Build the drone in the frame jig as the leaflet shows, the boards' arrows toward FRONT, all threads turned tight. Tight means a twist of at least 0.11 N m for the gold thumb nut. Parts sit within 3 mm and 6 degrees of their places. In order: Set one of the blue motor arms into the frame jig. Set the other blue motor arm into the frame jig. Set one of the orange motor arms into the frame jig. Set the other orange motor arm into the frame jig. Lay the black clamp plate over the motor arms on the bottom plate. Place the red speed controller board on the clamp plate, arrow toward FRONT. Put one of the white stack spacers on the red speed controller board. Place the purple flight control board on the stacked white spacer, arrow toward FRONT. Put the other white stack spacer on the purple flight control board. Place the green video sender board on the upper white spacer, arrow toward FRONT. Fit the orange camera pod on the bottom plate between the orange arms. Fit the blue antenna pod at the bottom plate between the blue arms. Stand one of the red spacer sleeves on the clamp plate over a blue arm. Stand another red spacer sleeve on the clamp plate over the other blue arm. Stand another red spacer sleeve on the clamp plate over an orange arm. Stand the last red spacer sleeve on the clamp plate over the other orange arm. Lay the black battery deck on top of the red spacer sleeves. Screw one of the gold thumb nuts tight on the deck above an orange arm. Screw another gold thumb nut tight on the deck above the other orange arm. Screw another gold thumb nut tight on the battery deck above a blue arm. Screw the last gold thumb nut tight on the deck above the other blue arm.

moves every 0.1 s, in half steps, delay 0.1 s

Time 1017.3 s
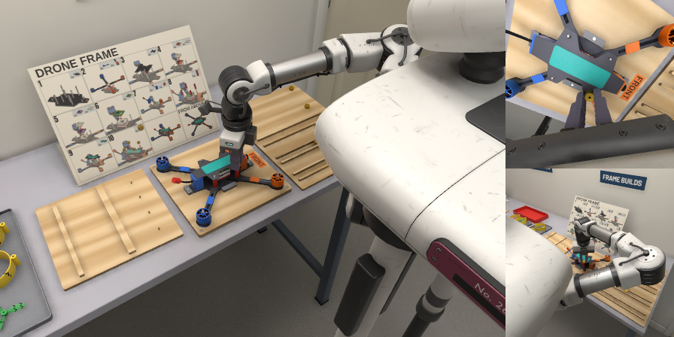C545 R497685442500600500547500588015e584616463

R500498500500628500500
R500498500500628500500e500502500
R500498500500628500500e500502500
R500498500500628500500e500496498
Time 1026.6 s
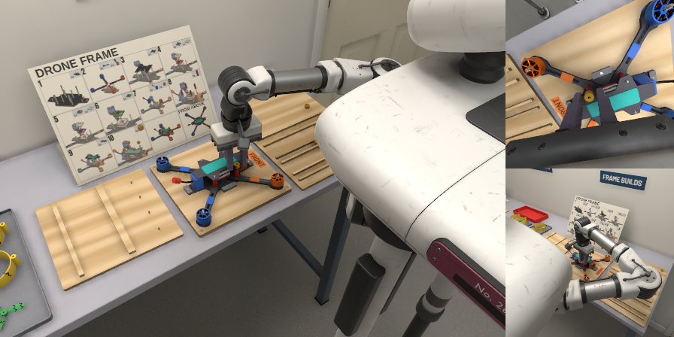C545 R497685442499600500421500439024e583640468

R500500500500376500500
R500500500500380500476
R500500500500400500500
R500500500500426500500
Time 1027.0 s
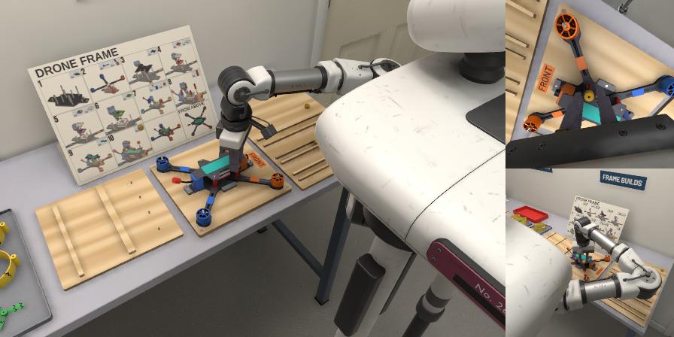C545 R497685442500600500493500400023e582640468

R500500500500460500500
hold
hold
R500500500500500500500
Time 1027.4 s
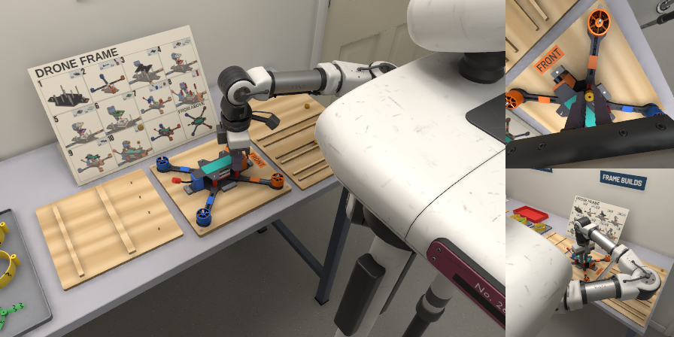C545 R497685442500600500518500402014e582641468

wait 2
R500500500500546500500
R500500500500592500500
R500500500500616500500
R500500500500616500500
